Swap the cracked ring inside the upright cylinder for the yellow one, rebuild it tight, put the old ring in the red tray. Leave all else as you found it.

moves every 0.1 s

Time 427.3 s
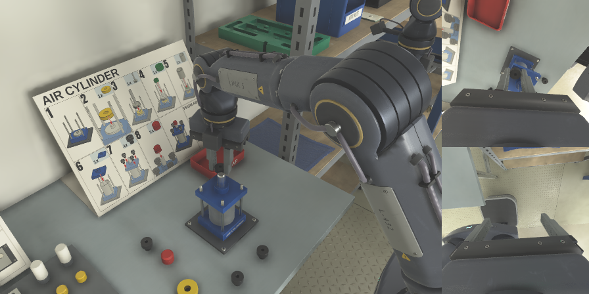C539 R602614434500600500567500575110e672541403 L498631393500600500596500471023e538549330

L501499499500439500500
L501499499500439500500
L501499499500439500500
L501499499500439500500
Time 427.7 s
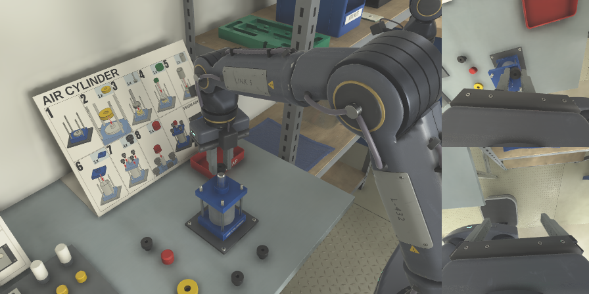C539 R602614434500600500567500575110e672541403 L498631393500600500582500557023e543547334

L501499499500439499500
L501499499500439499500
L501499499500439500500
L501499499500439500500
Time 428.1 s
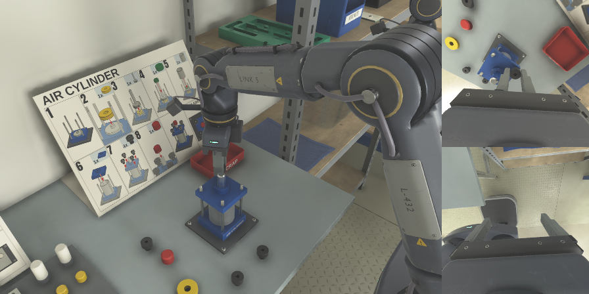C539 R602614434500600500567500575110e672541403 L498631393500600500506500600023e548547338

L501499499500440500500
L501499499500439500500e514501515
L501499499501438500500
L501497499501439500500
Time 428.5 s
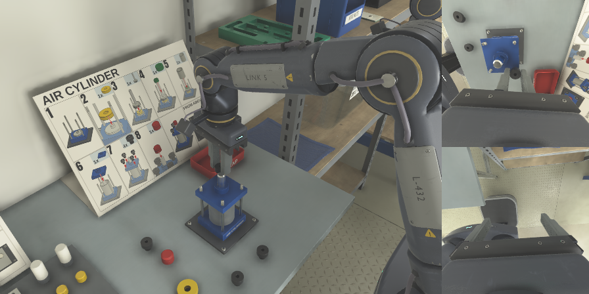C539 R602614434500600500567500575110e672541403 L498631393500600500427500568023e553547343

L500496499500442500500
L500497499500465500500
L500499499500487500500
hold
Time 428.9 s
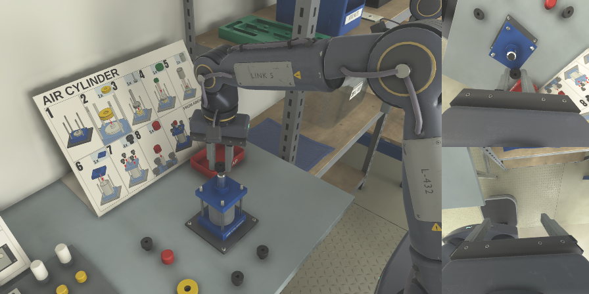C539 R602614434500600500567500575110e672541403 L498630393500600500402500519023e557547347

hold
L501490499500500500500
L502481499500501500500
L506476496500507500500
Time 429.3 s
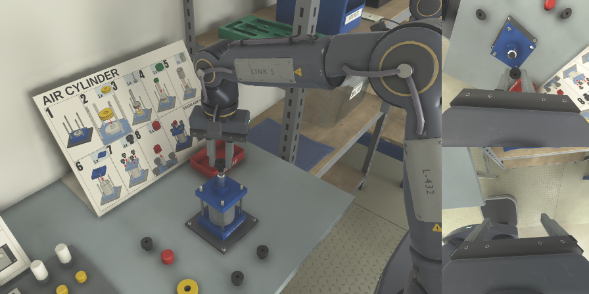C539 R602614434500600500567500575110e672541403 L498626393500600500402500520023e557547346

L512480493500515500500
L522488488500527500500
L531498484500538500500
L537507481500547500500
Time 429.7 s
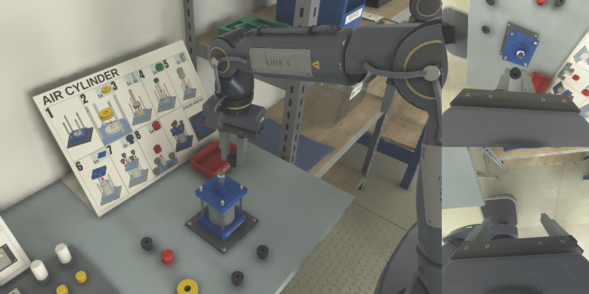C539 R602614434500600500567500575110e672541403 L506622389500600500415500553023e560541336

L538513480500550500500
L532519483500547500500
L527524486500546500500
L524532488499549500500
